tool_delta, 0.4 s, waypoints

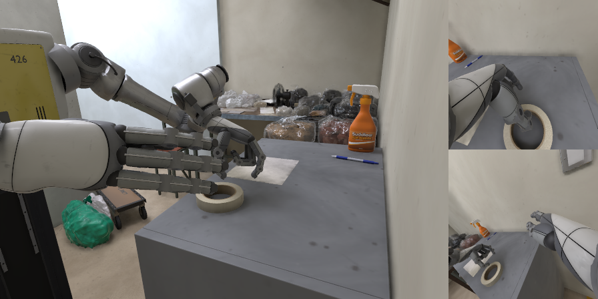R -113 118 340, 29 50 81, 95 -8 -30, 40, tips 30 105 101, 29 155 104, 5 166 110, -19 157 105. L 21 255 596, -1 90 -44, -100 -3 -5, 35, tips 13 -15 126, 16 -87 127, 7 -47 80, -11 -43 72. Camera 1224, -2 30 95, 100 5 0

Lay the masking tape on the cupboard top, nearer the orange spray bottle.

R501500500500500500501t500499501i500500500m500500500r501500500 L494500515500500500501t500500500i500499500m501500500r501500500
